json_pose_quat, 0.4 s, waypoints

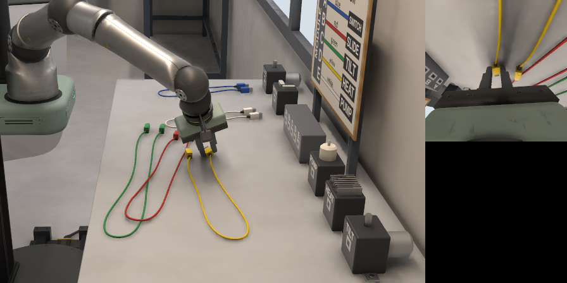R 525 -420 21, 21 44 -87, -94 -15 -30, 18. Base. Camera 410 -1857 643, 8 92 -39, 100 -8 3
{"arm": {"position": [0.525, -0.420, 0.021], "rotation": [0.247, -0.756, 0.604, 0.058], "gripper": 0.018}, "base": [0.000, 0.000, 0.000]}

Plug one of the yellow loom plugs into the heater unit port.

{"arm": {"position": [0.534, -0.419, 0.016], "rotation": [0.140, -0.745, 0.634, 0.151], "gripper": 0.000}}
